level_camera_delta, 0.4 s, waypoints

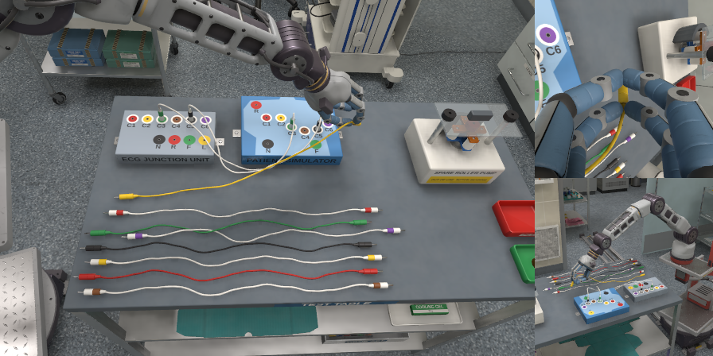R 232 601 574, 66 74 16, 75 -64 -14, 0, tips 18 -6 146, 18 5 147, -18 8 147, -18 -9 147. Base. Camera 767, 6 84 55, 100 -8 0

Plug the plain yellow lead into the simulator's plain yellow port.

R486492539467462507500t500509496i500486493m500484493r500514494
